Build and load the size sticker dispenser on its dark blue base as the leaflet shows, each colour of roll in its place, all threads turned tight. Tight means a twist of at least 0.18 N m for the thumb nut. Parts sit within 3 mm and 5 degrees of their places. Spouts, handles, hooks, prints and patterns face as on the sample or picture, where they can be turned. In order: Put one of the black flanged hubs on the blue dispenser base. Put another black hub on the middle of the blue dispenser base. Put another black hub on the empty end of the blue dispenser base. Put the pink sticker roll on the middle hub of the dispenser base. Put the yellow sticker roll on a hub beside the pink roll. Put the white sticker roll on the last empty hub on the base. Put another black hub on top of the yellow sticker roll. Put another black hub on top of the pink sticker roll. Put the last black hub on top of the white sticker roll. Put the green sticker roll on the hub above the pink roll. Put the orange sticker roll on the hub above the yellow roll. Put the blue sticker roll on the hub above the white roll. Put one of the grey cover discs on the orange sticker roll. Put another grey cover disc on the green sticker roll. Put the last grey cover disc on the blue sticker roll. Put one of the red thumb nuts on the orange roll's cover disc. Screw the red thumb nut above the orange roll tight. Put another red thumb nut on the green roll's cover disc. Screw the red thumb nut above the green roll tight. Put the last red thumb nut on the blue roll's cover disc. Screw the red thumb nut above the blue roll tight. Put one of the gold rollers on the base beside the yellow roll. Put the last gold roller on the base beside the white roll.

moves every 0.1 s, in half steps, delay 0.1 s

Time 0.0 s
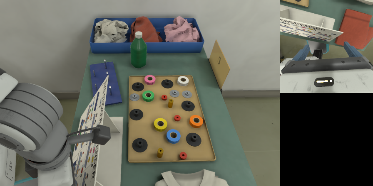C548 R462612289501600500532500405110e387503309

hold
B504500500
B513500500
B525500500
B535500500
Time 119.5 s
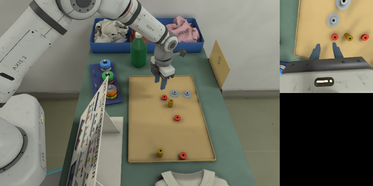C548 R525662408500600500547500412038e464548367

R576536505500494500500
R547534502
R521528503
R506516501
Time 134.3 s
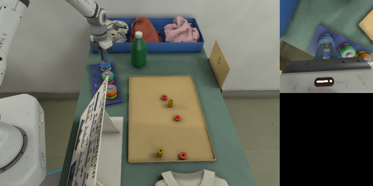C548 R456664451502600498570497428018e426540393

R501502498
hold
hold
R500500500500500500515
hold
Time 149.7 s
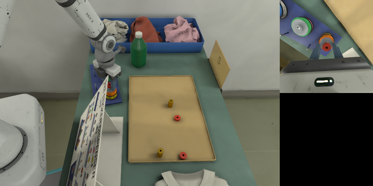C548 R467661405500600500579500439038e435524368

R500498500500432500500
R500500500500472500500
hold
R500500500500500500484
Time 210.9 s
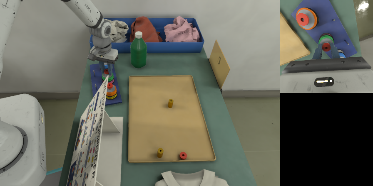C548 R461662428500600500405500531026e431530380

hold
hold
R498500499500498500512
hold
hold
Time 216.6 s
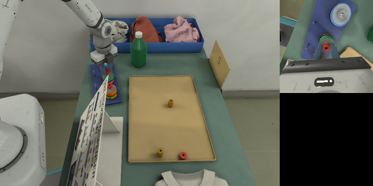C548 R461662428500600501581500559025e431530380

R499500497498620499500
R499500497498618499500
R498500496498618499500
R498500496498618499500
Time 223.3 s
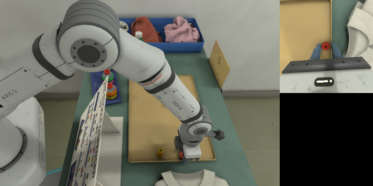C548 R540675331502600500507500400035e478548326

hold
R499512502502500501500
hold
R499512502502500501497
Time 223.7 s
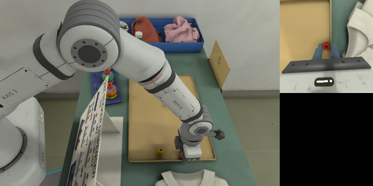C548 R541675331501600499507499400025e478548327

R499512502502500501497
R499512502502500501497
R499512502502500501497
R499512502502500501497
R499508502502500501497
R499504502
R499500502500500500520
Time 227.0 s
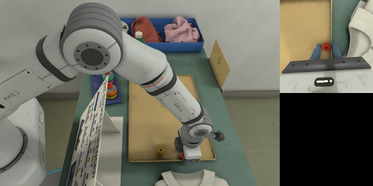C548 R541677331500600501507501400034e479549326

hold
hold
hold
hold
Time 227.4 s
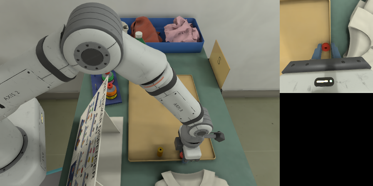C548 R541677331500600501506501400029e479549326

hold
R500498500498498499504
hold
hold
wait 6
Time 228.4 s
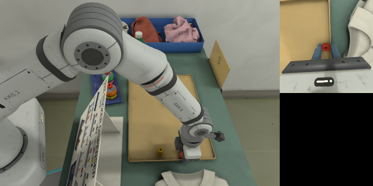C548 R541677331500600500505500400028e479549326

hold
hold
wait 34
R498486499
R498472503500496500500
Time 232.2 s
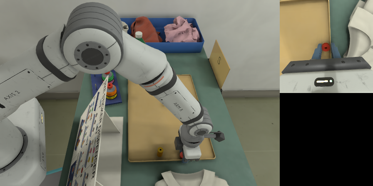C548 R541677331501600500505500400028e479549327

R490452517500488500500
R480442539501480498500
R468446567501470498500
R458460589503464499500
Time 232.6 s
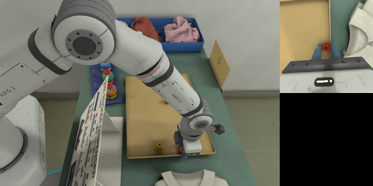C548 R539670335501600500511499401029e475544328

R452474599502460501490
R449482600502458501492
R452486595502456501500
R452488595502456501500
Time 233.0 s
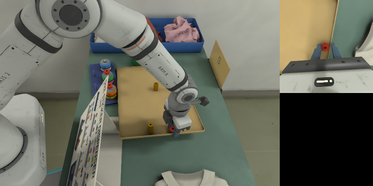C548 R530664353501600500534499406032e468537338

R449488593502456501500
R445488591502456501500
R441488593503454502500
R498500508498500499500
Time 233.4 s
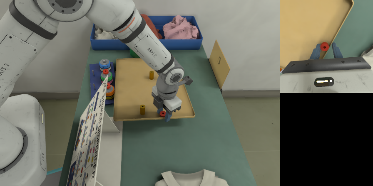C548 R522662366502600497556496418037e463534347

hold
R503504490503504502500
hold
hold
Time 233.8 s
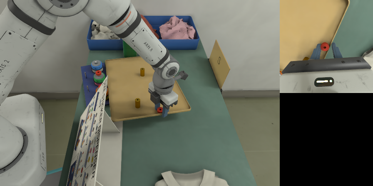C548 R521662370503600495556494417034e462534349

R498498499505494503510
R498498499502494501503
R498498499
R498498499502496501500
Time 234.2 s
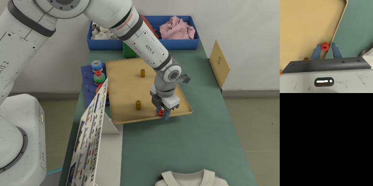C548 R522662367503600496555495417035e463534347

hold
hold
hold
hold
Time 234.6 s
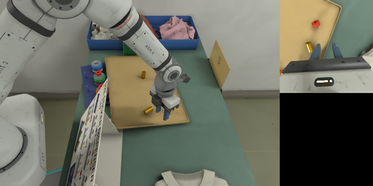C548 R522662367502600496556496417037e463534347

hold
hold
hold
hold
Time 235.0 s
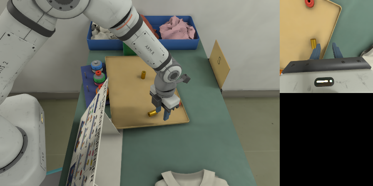C548 R522662367502600496556496417037e463534347

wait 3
R493506496499508502481
R484512491499518506500
R479518485499530509500
R477520484499536509500
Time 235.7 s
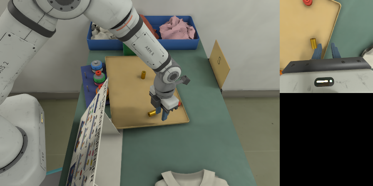C548 R521662367501600496553496416029e463535347

R476520486498538511500
R476520486500536512500
R478520487501532510500
R479516488500524507500
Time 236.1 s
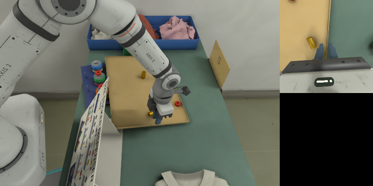C548 R516667363492600496529499404018e465537346

R488508493500514504500
R497502498
R500500500
hold
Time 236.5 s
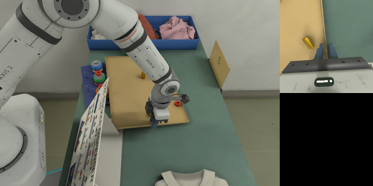C548 R513669362488599498517500402018e467538345

hold
R500508500501500498500
R497518501501500498496
R496522500
R497518501
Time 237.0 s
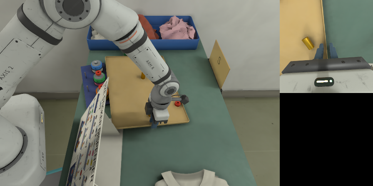C548 R513671362489599498517500402017e467538345

R498510499
hold
R500502500500500500486
hold
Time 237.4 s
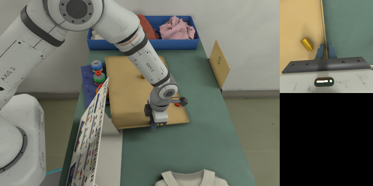C548 R513673362489599498518500402014e468539345

hold
hold
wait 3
R503500499
R505498499
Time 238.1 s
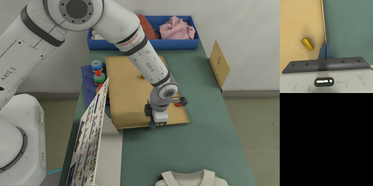C548 R513673362489599499517500402002e468539345

R508498498
R510498499
R513498498
R515498497
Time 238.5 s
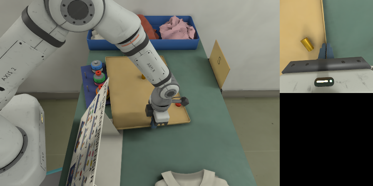C548 R514673362489599498518500402002e468540345

R515498497499504502500
R515498497500506500500
R516500496
R516502496501506498500
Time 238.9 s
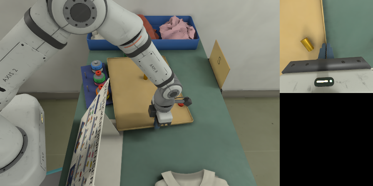C548 R517673361491600499518500402002e469541345

R516504496501506498500
R517506494501508498500
R517506491501506498500
R517506491499508497500
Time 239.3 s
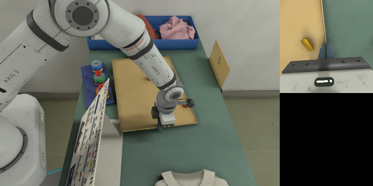C548 R521675361494600499515500401002e471542344

R515504490499508497500
R516504488499508497500
R515506486501508498500
R513504482501508498500
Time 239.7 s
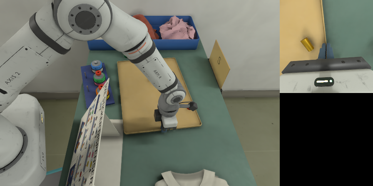C548 R525676359499600500512500401002e472543343

R514502480501508498500
R512500479499508497500
R513500478499508497500
R511498474499508497500
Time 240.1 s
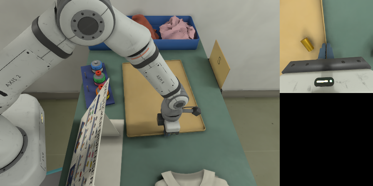C548 R527677355500600500508500400002e473545341

R510498471
R508498470499506497500
R507498467
R505500464
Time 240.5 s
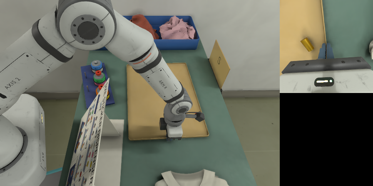C548 R529677350500600500505500400002e474545338

R505500464501502498500
R503500463
R503500463
R500500463
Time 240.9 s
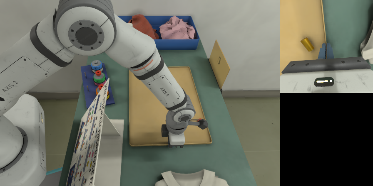C548 R530677343500600500503500400002e475545333

R499500465
R498500467
R497500468
R498502471
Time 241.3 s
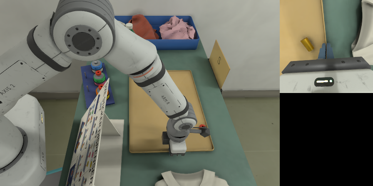C548 R530677335500600501503501400002e475544329

R499502474
R499502478
R498502483
R500502488
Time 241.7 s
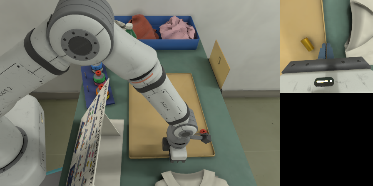C548 R530677330500600501503501400002e475544326

R501504491499500497513
hold
hold
hold
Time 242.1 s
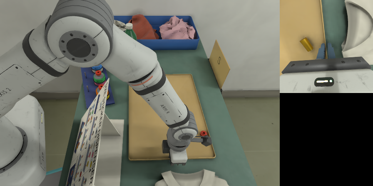C548 R530677328501600500503500400013e475544325

R498504503500500500500
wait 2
R498492503
R500480504500500500527
R508460509500502496500
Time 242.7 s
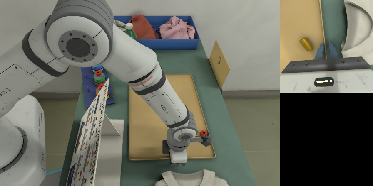C548 R530677328501600500503500400015e475543325

R520448517501502491500
R546452536501504482500
R569466552501506475500
R583484564500510468500
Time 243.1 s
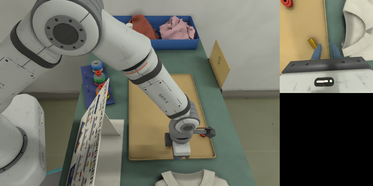C548 R534668332507600500501500400035e471539327

R587492565499510465500
R586496566498510464500
R586498564498508464500
R579508560498508467500
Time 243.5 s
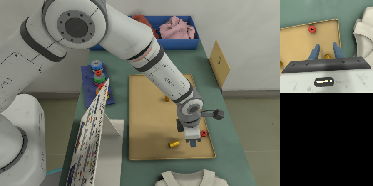C548 R551666344529596498495500400042e472541334

R566518550500506472500
R542524531499504481500
R520524514500502488500
R507514504
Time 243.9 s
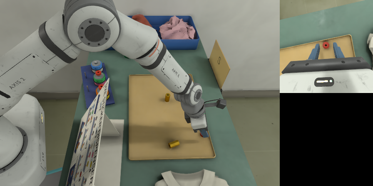C548 R564669355546589496490501400042e476549341

hold
R500498500
hold
hold
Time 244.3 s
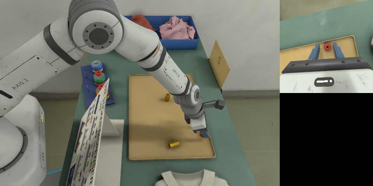C548 R565671355548587496490501401042e477550342

hold
R501514498
R502528497498502499492
R502532497
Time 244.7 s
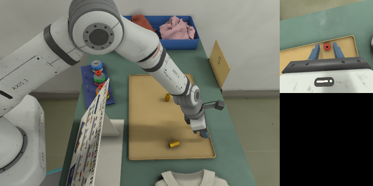C548 R565672355548587496490501401042e477551342

R501522498
R498510499
hold
R500502500
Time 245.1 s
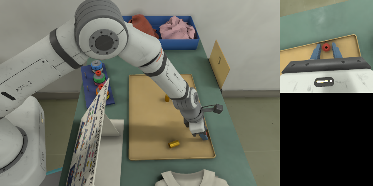C548 R565676354549587495489500401034e479554342

R500502500500500500489
hold
hold
hold
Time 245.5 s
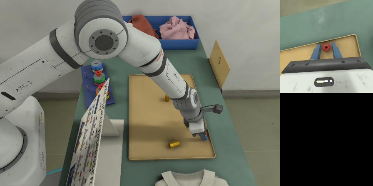C548 R565676354549587495489500401030e479554342

hold
hold
R500502500500498500497
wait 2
R500490500501502503500
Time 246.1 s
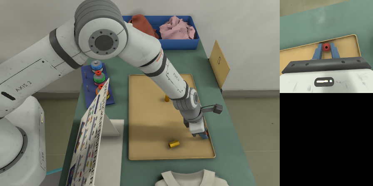C548 R565676354549587495490500401025e479554342

R498476499500504504500
R496462500501510510500
R488458500502514520500
R480460507505518528500
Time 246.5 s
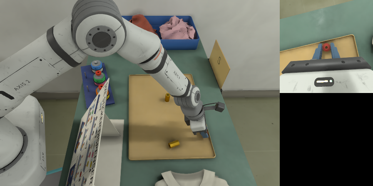C548 R565673354547588494488500401025e478552342

R467466513507522532500
R457472519510524531500
R453480521510522531500
R453488521510522531500
